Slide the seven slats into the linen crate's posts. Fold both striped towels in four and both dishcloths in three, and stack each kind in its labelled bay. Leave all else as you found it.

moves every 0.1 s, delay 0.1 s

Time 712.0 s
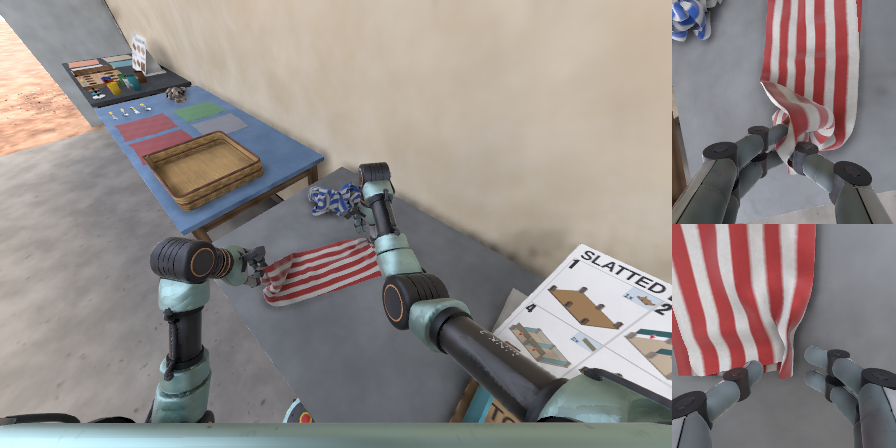C548 R525647369500600498464502593037t500472645i512527646m488526647e537604293 L450631326520587544532537413000t500506645i512496646m488496646e433633242 E500548

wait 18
R500499499499500499500
R500499498498500499500
R500499498497500498500
R500500498496500498500
R500500498495500498500
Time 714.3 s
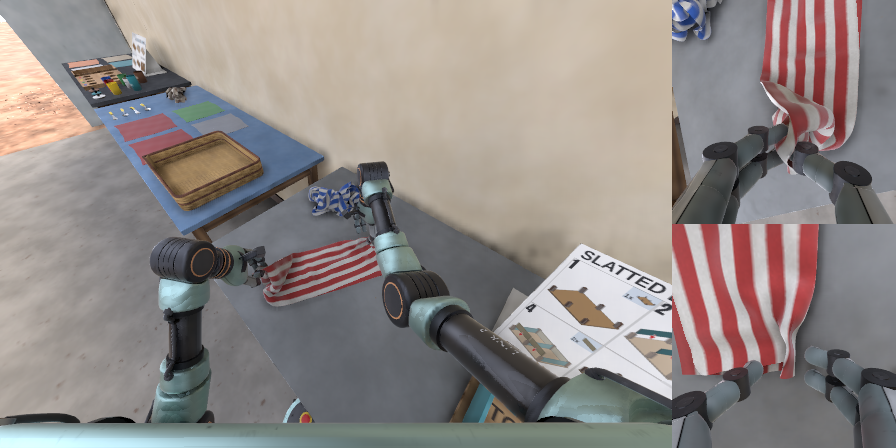C548 R525647369502600495464505593037t500472645i512527646m488526647e537602294 L450631326520587544532537413000t500506645i512496646m488496646e433633242 E500548

R500500498495501498500
R500500498495501498500
R500500499495500499500
R500501499496500499500
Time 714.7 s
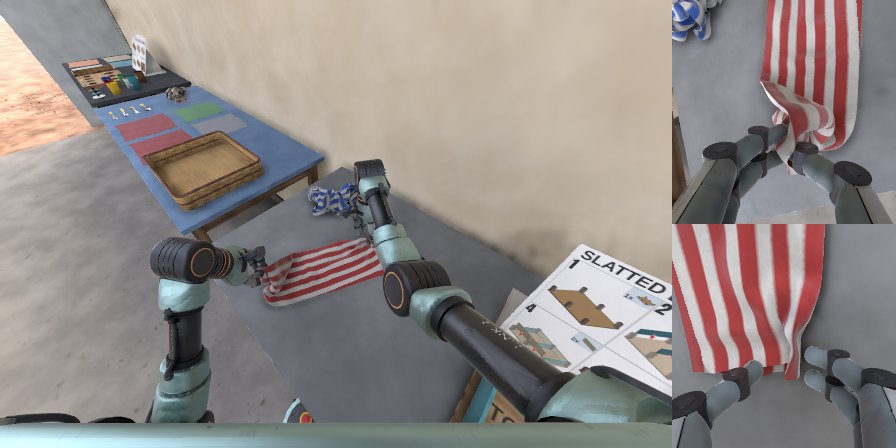C548 R525648368505599488465513593037t500472645i512527646m488526647e538598298 L450631326520587544532537413000t500506645i512496646m488496646e433633242 E500548

R500502499497500498500
R500507499498500499500
R500510499
R501511499
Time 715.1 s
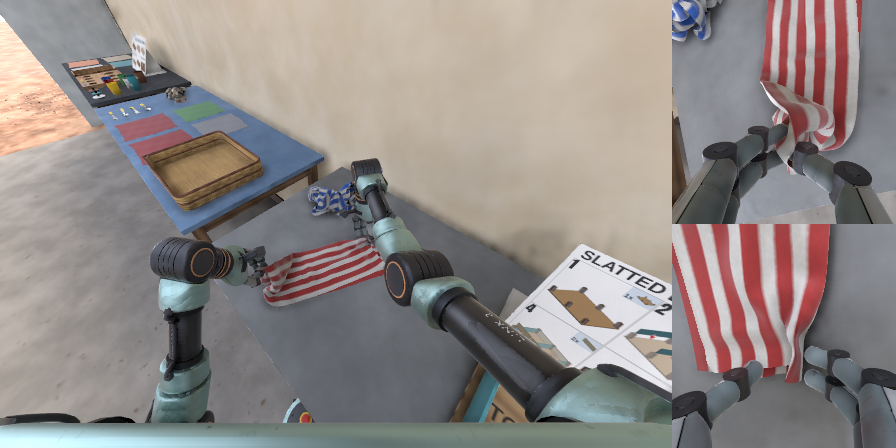C548 R525649368507598483465519592037t500472645i512527646m488526647e538594300 L450631326520587544532537413000t500506645i512496646m488496646e433633242 E500548

R501509499
hold
R500501499
hold
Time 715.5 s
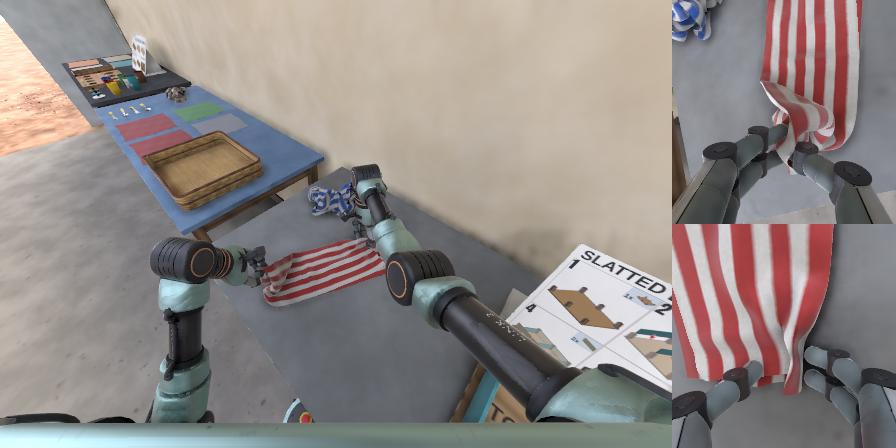C548 R525653368507598483465519592037t500472645i512527646m488526647e538594300 L450631326520587544532537413000t500506645i512496646m488496646e433633242 E500548

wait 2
Rt500505500i500495500m500495500
R500499500
Rt500505500m500495500
Rt500505500i500495500m500495500
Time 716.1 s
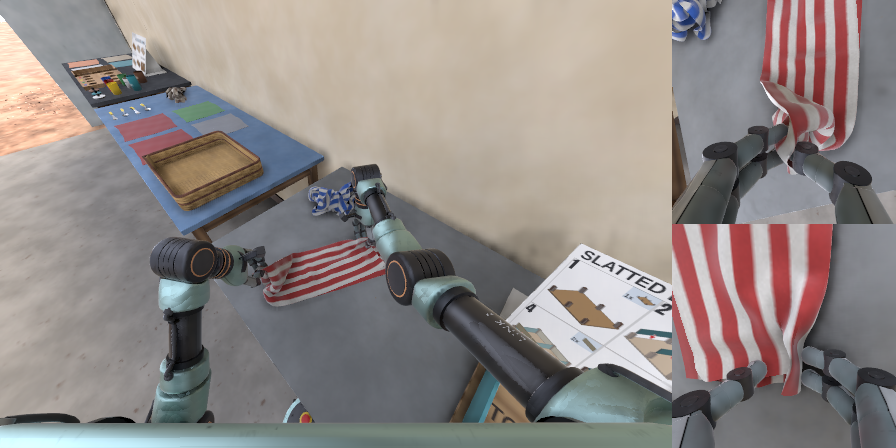C548 R525653368507598483465519592029t500476645i512523646m488522647e538594301 L450631326520587544532537413000t500506645i512496646m488496646e433633242 E500548

Rt500505500m500495500
Rt500505500i500496500m500495500
Rt500505500i500495500m500495500
Rt500505500m500495500
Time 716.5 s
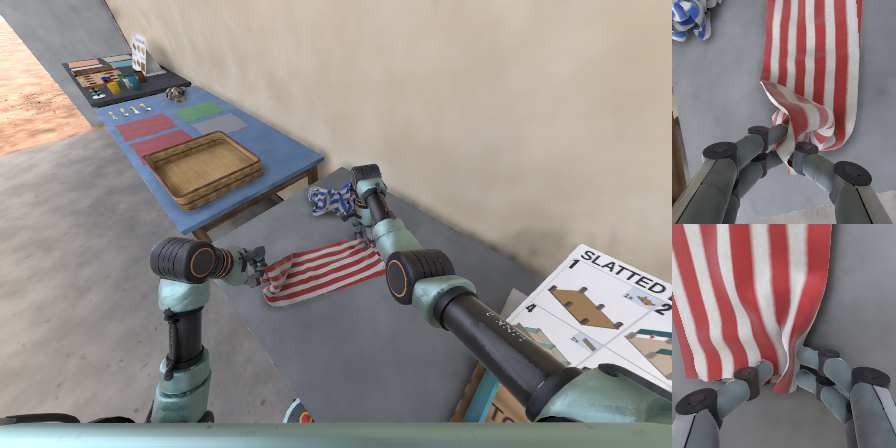C548 R525653368507598483465519592018t500482645i512518646m488517647e538594301 L450631326520587544532537413000t500506645i512496646m488496646e433633242 E500548

Rt500505500i500495500m500495500
Rt500505500i500495500m500494500
Rt500505500i500495500m500494500
Rt500505500i500495500m500494500
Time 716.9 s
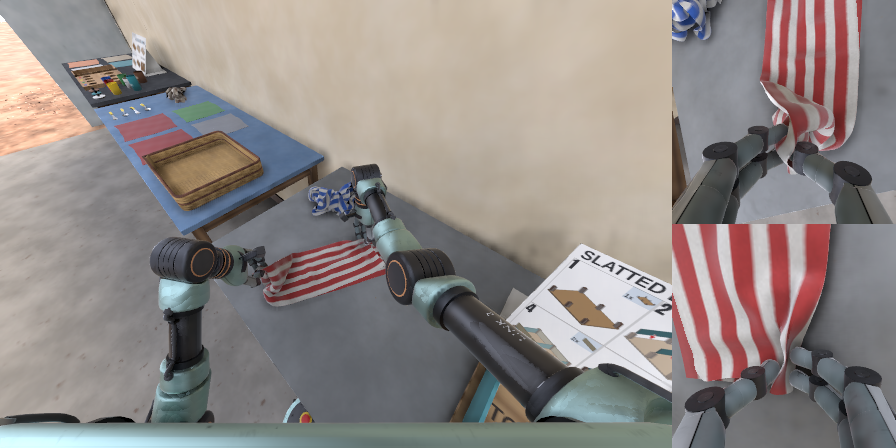C548 R525653368507598483465519592007t500488645i512513647m488511647e539594301 L450631326520587544532537413000t500506645i512496646m488496646e433633242 E500548

Rt500505500i500495500m500494500
Rt500505500i500495500m500494499
Rt500506500i500494500m500492499
Rt500501499i500493499
Ri500492499m500496498
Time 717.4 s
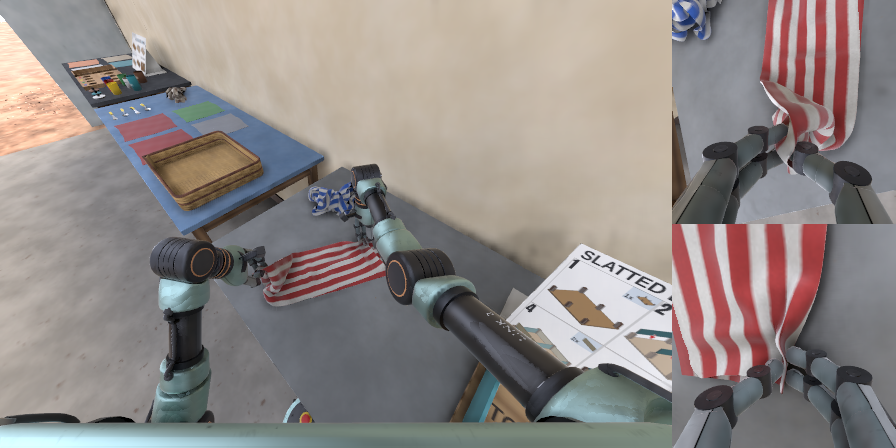C548 R525653368507598483465519592001t500491647i512510648m488508649e539594301 L450631326520587544532537413000t500506645i512496646m488496646e433633242 E500548

Rt500504498i500493498m500494497
Rt500517493i500489495m500487494
Rt500527486i500482490m500478489
Rt500534479i500475485m500471484
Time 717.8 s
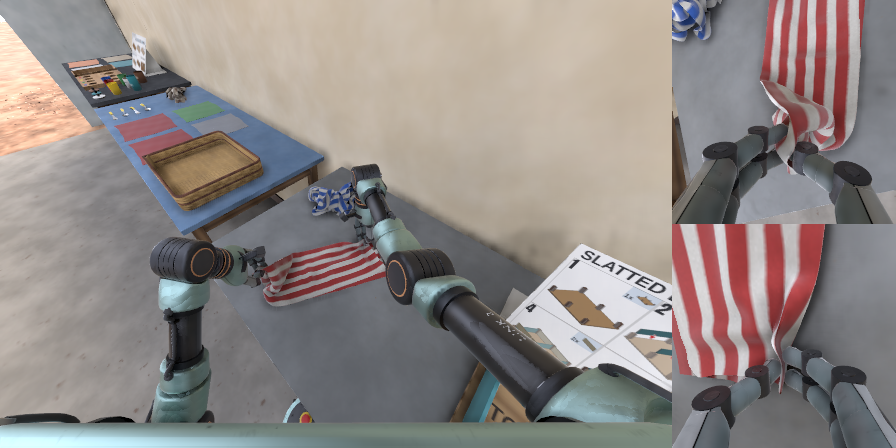C548 R525653368507598483465519592000t500490647i512507648m488507649e539594301 L450631326520587544532537413000t500506645i512496646m488496646e433633242 E500548

hold
R500500499
hold
R500500500
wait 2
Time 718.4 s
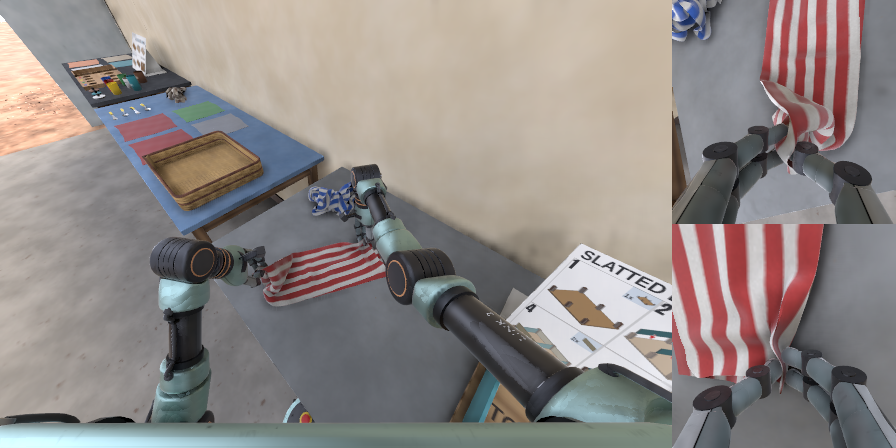C548 R525653368507598483465519592000t500491647i512506647m488508649e539594301 L450631326520587544532537413000t500506645i512496646m488496646e433633242 E500548

R500500499
R500500500
R500500501
R499500502
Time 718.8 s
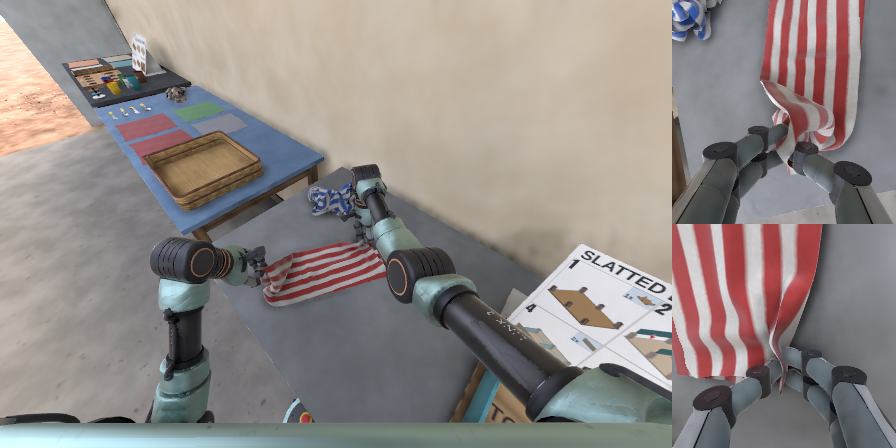C548 R524654369507598483465519592000t500491647i512506647m488508649e539593301 L450631326520587544532537413000t500506645i512496646m488496646e433633242 E500548

R499500502
R499500502
R500500502
hold
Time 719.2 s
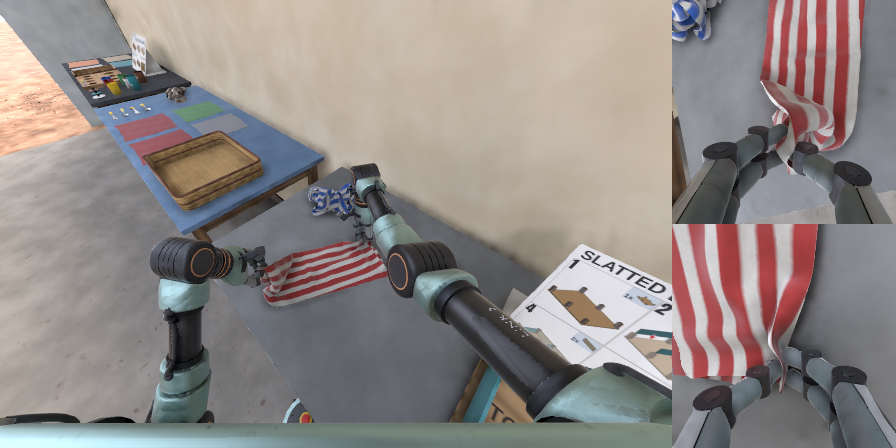C548 R524654370507598483465519592000t500491647i512506647m488508649e539590303 L450631326520587544532537413000t500506645i512496646m488496646e433633242 E500548

hold
hold
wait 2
R500498499 L500498499
R500492499e500492500 L500492499e502493500
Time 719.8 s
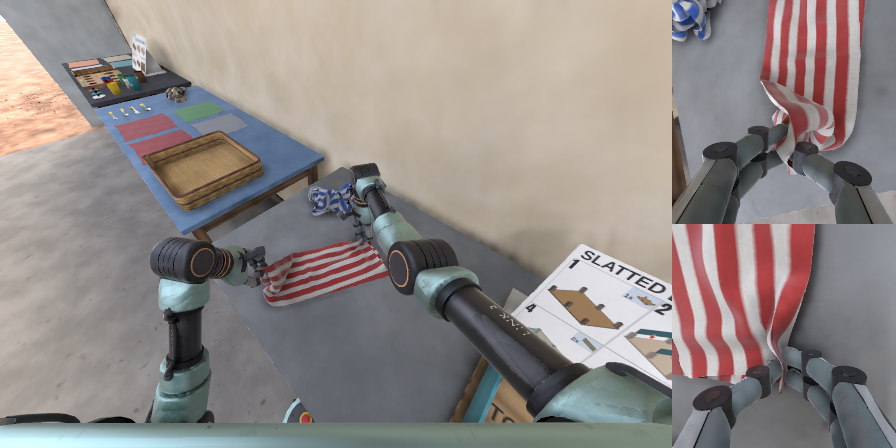C548 R524654370507598483465519592000t500491647i512506647m488508649e539589303 L450631326520587544532537413000t500506645i512496646m488496646e433633242 E500548

R500483499e500482501 L501483499e503484499
R500475499e500476501 L501476499e502478500
R500473499e499477500 L500473499e500477502
R500474499e500478500 L500474499e500478502
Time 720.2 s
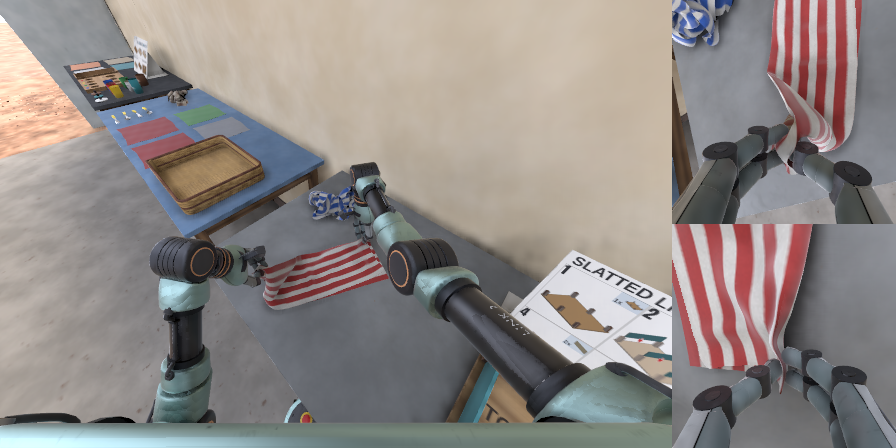C548 R524653370507598483465519592000t500491647i512506647m488508649e539591303 L450630326520587544532537413000t500506645i512496646m488496646e434635243 E500548

R500480499e500478501 L500480499e501479498
R500487499e500481501 L500487499e501484496
hold
R501499499 L500499499
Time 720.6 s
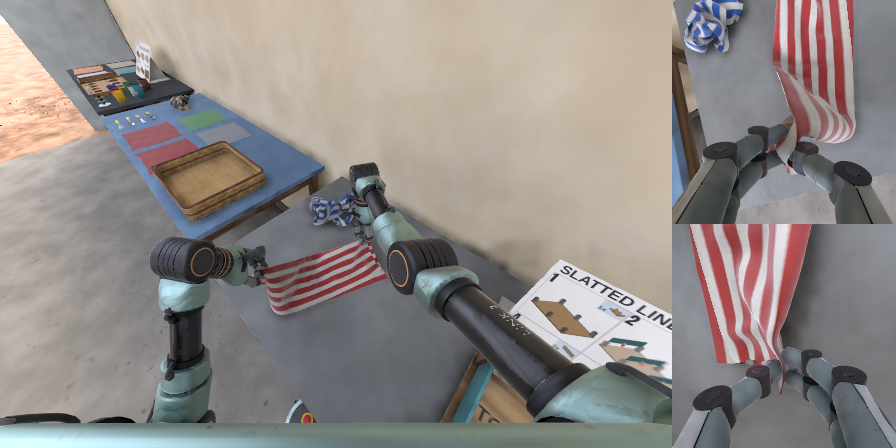C548 R524654370507598483465519592000t500491647i512506647m488508649e539590303 L450631326520587544532537413000t500506645i512496646m488496646e434634242 E500548

hold
hold
hold
R501496498501500501500 L500498498500500499500
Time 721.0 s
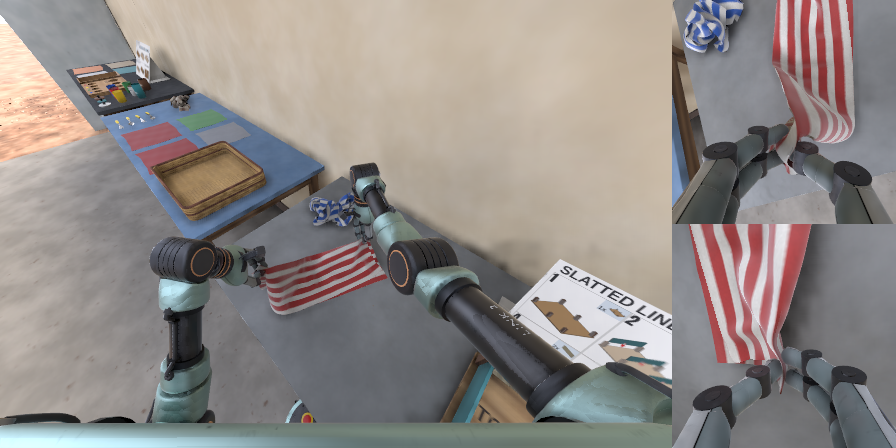C548 R524654370507598483465519592000t500491647i512506647m488508649e539589303 L450630326520587544532537413000t500506645i512496646m488496646e433633242 E500548

R503493498503499501500 L500497497498500498500
R505489498504499502500 L500495496496500496500
R507485498506499504500 L501493496495499494500
R510481497507499505500 L501492495493499492500
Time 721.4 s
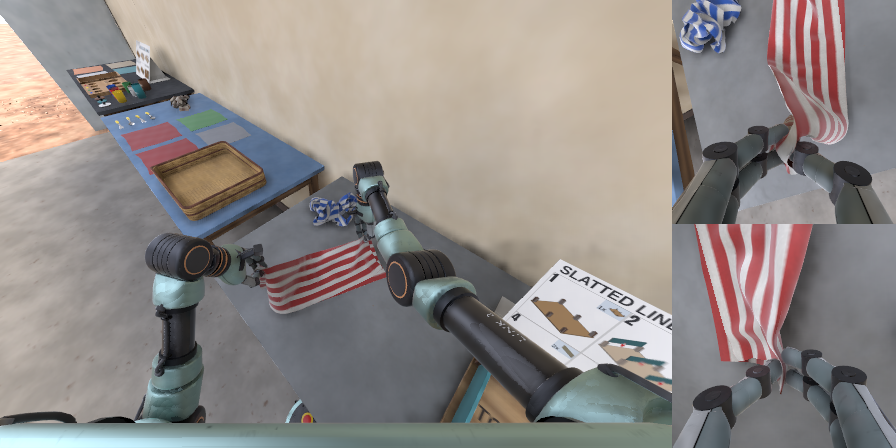C548 R525650370504599487464513592000t500491647i512506647m488508649e539595300 L450629325524588541534532411000t500506645i512496646m488496646e429633244 E500548

R512480495508499505500 L501491493492499491500
R513478495510499505500 L501491492494499492500
R514478495511499505500 L501492492496499494500
R516477495511499504500 L502493492497500496500
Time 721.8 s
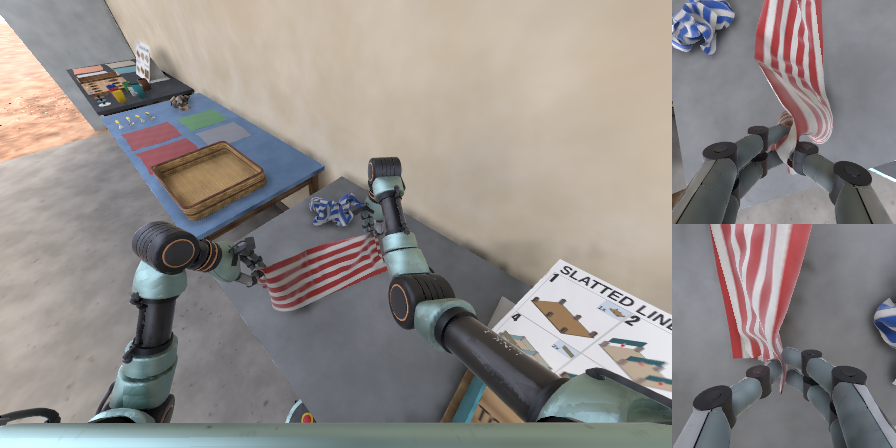C548 R530642369497600501462498593000t500491647i512506647m488508649e541604293 L451626322533588533538519410000t500506645i512496646m488496646e415628248 E500548

R518478494511499503500 L502493492498500497500
R520478494512499503500 L502494492
R520478493512498504500 L502494492499500498500
R522479493512498504500 L502494492498499497500
